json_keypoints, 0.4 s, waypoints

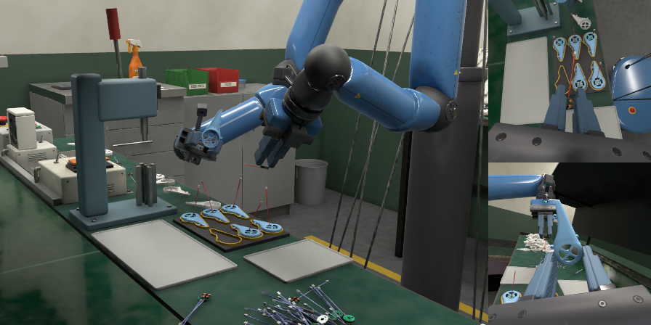R 477 7 177, -1 97 24, 91 -10 41, 39. L 410 205 186, 26 -57 -78, -96 -8 -26, 15. Base. Camera 740 1178 426, -28 -93 -24, -96 28 1
{"right": {"points": [478.0, -109.4, 148.5, 450.5, 9.9, 165.4, 504.1, 4.3, 189.3]}, "left": {"points": [379.2, 274.1, 279.6, 393.1, 204.0, 181.6, 427.0, 206.9, 190.7]}, "base": [0.0, 0.0, 0.000]}

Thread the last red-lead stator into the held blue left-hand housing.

{"right": {"points": [477.9, -109.6, 147.8, 468.1, 7.9, 172.6, 486.3, 6.0, 180.7]}, "left": {"points": [415.5, 210.5, 331.8, 438.1, 147.6, 231.2, 462.3, 145.9, 241.1]}, "base": [-0.2, -0.2, -0.001]}
